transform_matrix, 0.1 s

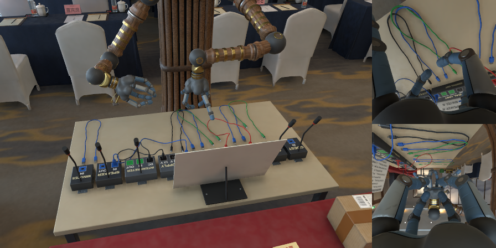R 530 -307 224, 0 88 -48, -71 34 62, 37, tips 0 -29 179, 29 0 178, 0 28 178, -29 0 179. L 531 -69 129, 0 0 -100, -34 94 0, 25, tips 0 22 163, 146 0 158, 0 -22 162, -145 0 157. Base. Camera 1771 -371 965, -79 16 -60, 19 98 0
right matrix: -0.709 -0.705 0.003 0.530 -0.337 0.343 0.877 -0.307 -0.619 0.620 -0.481 0.224; gripper: 0.037; thumb: 0.000 -0.029 0.179; index: 0.029 0.000 0.178; middle: 0.000 0.028 0.178; ring: -0.029 0.000 0.179
left matrix: -0.939 -0.343 0.000 0.531 -0.343 0.939 0.001 -0.069 0.000 0.001 -1.000 0.129; gripper: 0.025; thumb: 0.000 0.022 0.163; index: 0.146 0.000 0.158; middle: 0.000 -0.022 0.162; ring: -0.145 0.000 0.157
base: 0.000 0.000 0.000

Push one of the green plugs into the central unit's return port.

right matrix: -0.709 -0.705 0.003 0.530 -0.337 0.343 0.877 -0.308 -0.619 0.620 -0.481 0.224; middle: 0.000 0.029 0.178
left matrix: -0.939 -0.343 0.000 0.551 -0.343 0.939 0.001 -0.064 -0.001 0.001 -1.000 0.127; thumb: 0.000 0.022 0.162; ring: -0.146 0.000 0.157
